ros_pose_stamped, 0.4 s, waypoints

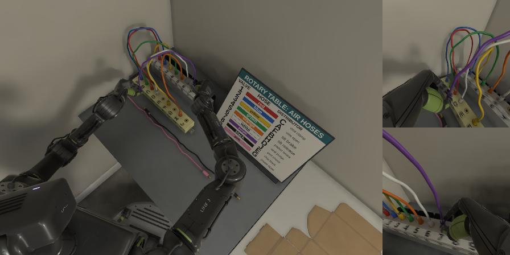R 734 -64 115, 33 61 -72, 89 -45 3, 2, tips 16 35 124, 17 57 126, 7 45 63, -10 44 56, -22 42 51. L 599 144 161, 54 -41 -73, -61 -79 0, 2, tips 15 -34 124, 16 -57 126, 6 -45 63, -10 -44 56, -22 -42 50. Base. Camera 135 -258 1034, 39 14 -91, 35 -93 1
right_pose: {position: {x: 0.7341, y: -0.0637, z: 0.1149}, orientation: {x: -0.788, y: -0.490, z: -0.324, w: 0.184}}
right_gripper: {position: 0.0015}
right_thumb: {thumb_x: 0.0157, thumb_y: 0.0345, thumb_z: 0.1244}
right_index: {index_x: 0.0166, index_y: 0.0574, index_z: 0.1255}
right_middle: {middle_x: 0.0068, middle_y: 0.0448, middle_z: 0.0626}
right_ring: {ring_x: -0.0102, ring_y: 0.0437, ring_z: 0.0556}
right_little: {little_x: -0.0218, little_y: 0.0424, little_z: 0.0507}
left_pose: {position: {x: 0.5992, y: 0.1441, z: 0.1608}, orientation: {x: 0.881, y: -0.299, z: 0.348, w: 0.116}}
left_gripper: {position: 0.0019}
left_thumb: {thumb_x: 0.0146, thumb_y: -0.0342, thumb_z: 0.1241}
left_index: {index_x: 0.0157, index_y: -0.0572, index_z: 0.1262}
left_middle: {middle_x: 0.0065, middle_y: -0.0450, middle_z: 0.0627}
left_ring: {ring_x: -0.0099, ring_y: -0.0437, ring_z: 0.0556}
left_little: {little_x: -0.0217, little_y: -0.0423, little_z: 0.0504}
base: {forward: 0.0000, left: 0.0000, turn_left: 0.000}

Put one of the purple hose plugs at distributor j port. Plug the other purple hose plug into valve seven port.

right_pose: {position: {x: 0.7327, y: -0.0613, z: 0.1068}, orientation: {x: -0.789, y: -0.491, z: -0.321, w: 0.185}}
right_gripper: {position: 0.0001}
right_thumb: {thumb_x: 0.0192, thumb_y: 0.0686, thumb_z: 0.1073}
right_index: {index_x: 0.0231, index_y: 0.0238, index_z: 0.1062}
right_middle: {middle_x: 0.0067, middle_y: 0.0448, middle_z: 0.0627}
right_ring: {ring_x: -0.0103, ring_y: 0.0438, ring_z: 0.0553}
right_little: {little_x: -0.0214, little_y: 0.0425, little_z: 0.0509}
left_pose: {position: {x: 0.5998, y: 0.1441, z: 0.1608}, orientation: {x: 0.881, y: -0.299, z: 0.348, w: 0.116}}
left_gripper: {position: 0.0000}
left_thumb: {thumb_x: 0.0175, thumb_y: -0.0523, thumb_z: 0.1180}
left_index: {index_x: 0.0188, index_y: -0.0382, index_z: 0.1184}
left_middle: {middle_x: 0.0064, middle_y: -0.0450, middle_z: 0.0628}
left_ring: {ring_x: -0.0100, ring_y: -0.0437, ring_z: 0.0555}
left_little: {little_x: -0.0221, little_y: -0.0426, little_z: 0.0498}
